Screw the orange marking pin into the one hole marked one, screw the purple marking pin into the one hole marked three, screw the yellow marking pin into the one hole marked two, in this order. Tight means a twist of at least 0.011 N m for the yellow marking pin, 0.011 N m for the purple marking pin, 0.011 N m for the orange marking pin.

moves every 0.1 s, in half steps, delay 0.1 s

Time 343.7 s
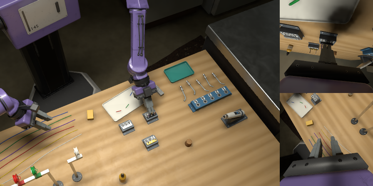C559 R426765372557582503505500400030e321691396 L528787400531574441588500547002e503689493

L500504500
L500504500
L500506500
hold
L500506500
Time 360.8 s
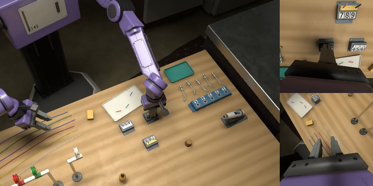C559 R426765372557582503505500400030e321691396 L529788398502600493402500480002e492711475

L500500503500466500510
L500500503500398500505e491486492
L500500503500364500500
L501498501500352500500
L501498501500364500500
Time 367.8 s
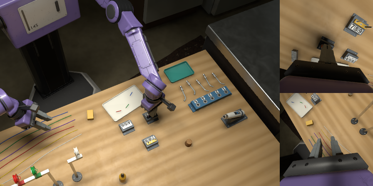C559 R426765372557582503505500400030e321690396 L529788398504600494422500437002e491711474

L500500503500630500500
L500500503500596500500
L500500503500556500500
hold
L500500503501510499500
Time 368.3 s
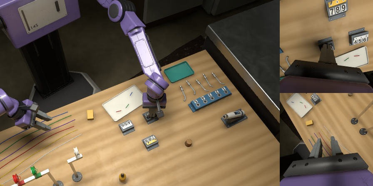C559 R426765372557582503505500400030e321690396 L529788398500600493400500499002e493712475

hold
hold
hold
L500500503500458500510
L502500504500416500505
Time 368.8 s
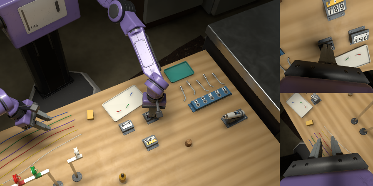C559 R426765372557582503505500400030e321690396 L529788398500600493400500501002e493713475

L503500503500382500500
L501500501500368500500
L500500500500364500500
L500500500500378500500
L501500501500450500500
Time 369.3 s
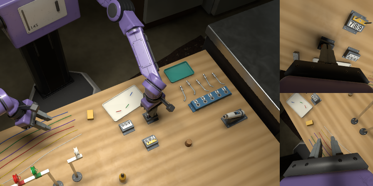C559 R426765372557582503505500400030e321690396 L529788398505600495429500430003e492711475

L501500501500534500495
L500500500500602500500
L501500501500636500500
L501500501500648500500
L501500501500636500500
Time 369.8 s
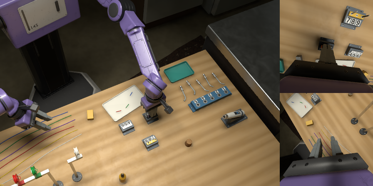C559 R426765372557582503505500400030e321690396 L529788398503600494409500458002e493712475

L501500501500560500500e497504500
L501500501500470500510
L501500501501400499505
L501500501501364499500
L501500501501352499500
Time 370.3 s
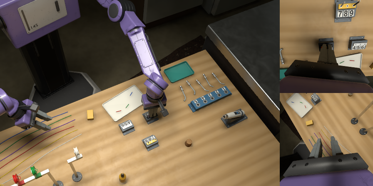C559 R426765372557582503505500400030e321690396 L529788398502600494406499467003e493712475

L500498500500364497500
L500498500499440499500
L500500500499530499495
L500500500500600500500
L501500501500634500500e509500505
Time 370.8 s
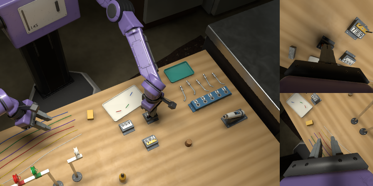C559 R426765372557582503505500400030e321690396 L529788398505600495431500427002e491711474

L501500501500646500500
L501500501500636500500
L501500501500560500500
L501500501500472500510
L501500501500400500506
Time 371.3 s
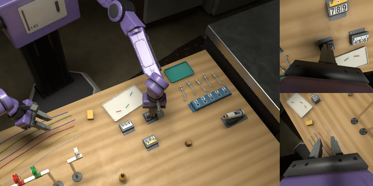C559 R426765372557582503505500400030e321690396 L529788398500600493400500495001e493713475

L501500501501366499500
L501500501501352499500
L500500500500364500500
L500500500500440500500
L500500500500528500495
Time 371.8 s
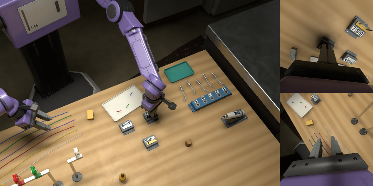C559 R426765372557582503505500400030e321690396 L529788398505600496438500421005e491712474

L499500501500600500500
L500500503500634500500
L500500503500648500500e506502505
L500500503500636500500
L500500503501562499500
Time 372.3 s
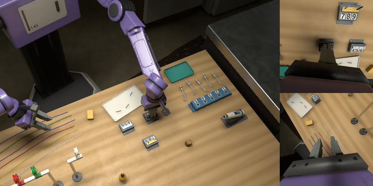C559 R426765372557582503505500400030e321690396 L529788398501600493401500485002e493712475

L500500503501472499510
L500500503501402499505
L500500503500368500500
L501498501500354500500
L501498501500364500500
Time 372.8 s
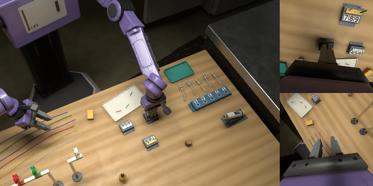C559 R426765372557582503505500400030e321690396 L529788398504600494420500440003e492711474

L501500501500440500500
L500500500500530500495
L501500501500600500500
L501500501500634500500
L501500501500646500500
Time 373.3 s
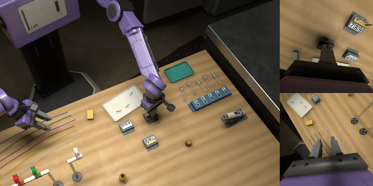C559 R426765372557582503505500400030e321690396 L529788398504600495419500441001e492712474

L501500501499636499500
L501500501499560499500
L501500501499470499510e500490497
L501500501500400500505
L501500501500366500500
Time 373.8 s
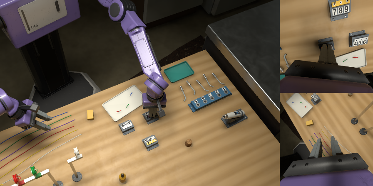C559 R426765372557582503505500400030e321690396 L529788398501600493401500484006e493712476

L500500500500352500500
L500500500500364500500
L500500500500440500500
L501500501500530500495
L500500500501600499500
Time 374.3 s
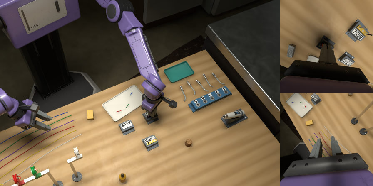C559 R426765372557582503505500400030e321690396 L529788398505600495440500420002e491712474

L501500501501634499500e509502505
L501500501500646500500
L501500501500636500500
L501500501500560500500
L501500501500472500510
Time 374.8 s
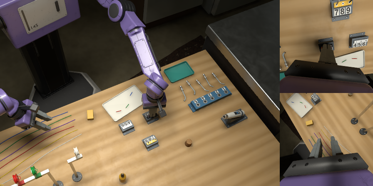C559 R426765372557582503505500400030e321690396 L529788398500600493400500493001e493712475

L501500501500400500506
L501500501500364500500
L501500501500352500500
L500498500500364500500e478498485
L500498500500440500500
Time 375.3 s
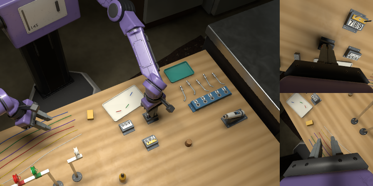C559 R426765372557582503505500400030e321690396 L529788398504600495426500432005e492712475

L500498500501530499495
L499498501501600499500
L500498503500634500500
L500498503500646500500
L500498503500636500500
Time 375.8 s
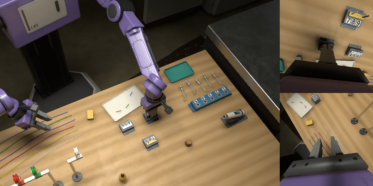C559 R426765372557582503505500400030e321690396 L529788398503600494410500457002e492711474

L500498503500564500500
L500498503500480500510
L500498503500414500505
L501498501500380500500
L501500501500368500500
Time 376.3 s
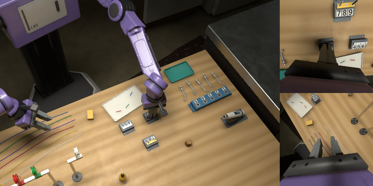C559 R426765372557582503505500400030e321690396 L529788398502600493404500471003e493712475

L501500501500370500500
L500500500500404500500
hold
L501500501501476499500
hold
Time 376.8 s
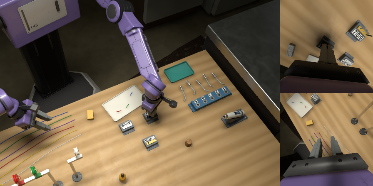C559 R426765372557582503505500400030e321690396 L529788398505600496444500417003e491712474

hold
hold
L500500500500542500495
L500500500500584500500e506490508
L501500501500618500500
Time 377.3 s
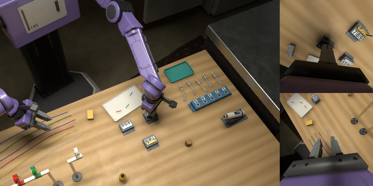C559 R426765372557582503505500400030e321690396 L529788398505600496438500422002e491712474

L501500501500630500500
L501500501500636500500
L501500501500622500500
L501500501500550500500
L501500501500466500510
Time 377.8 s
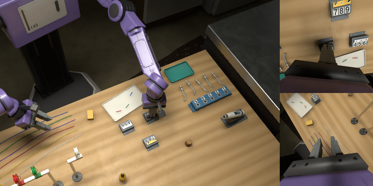C559 R426765372557582503505500400030e321689396 L529788398500600493400500497002e493713475

L501500501500398500505
L501500501500364500500e488486495
L501500501500352500500
L501500501501364499500
L500498500501440499500
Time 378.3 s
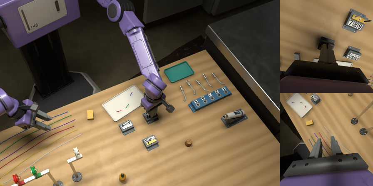C559 R426765372557582503505500400030e321689396 L529788398504600495426500432003e492712475

L500500500499530499495
L500500500499600499500
L501500501500634500500
L501500501500648500500
L501500501500636500500
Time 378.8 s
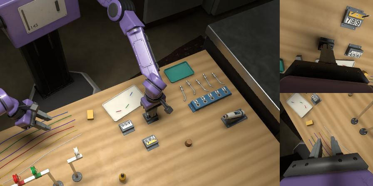C559 R426765372557582503505500400030e321690396 L529788398503600494410500457001e492711475

L501500501500560500500
L501500501500470500510
L501500501500400500506e490484496
L501500501500366500500
L501500501500354500500
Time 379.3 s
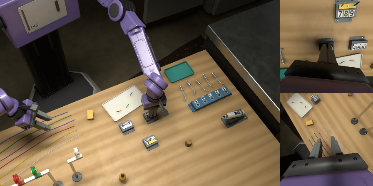C559 R426765372557582503505500400030e321690396 L529788398502600493406500466005e493712475

L500498500500364500500
L500498500501440499500
L499500501501528499495
L499500501500600500500
L500500503500634500500
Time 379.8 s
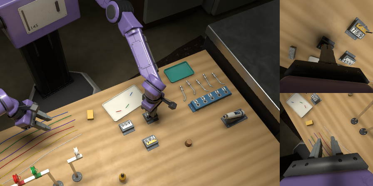C559 R426765372557582503505500400030e321690396 L529788398505600495431500427002e491712474

L500500503500648500500
L500500503500636500500
L500500503500562500500
L500500503500472500510
L500500503500402500505
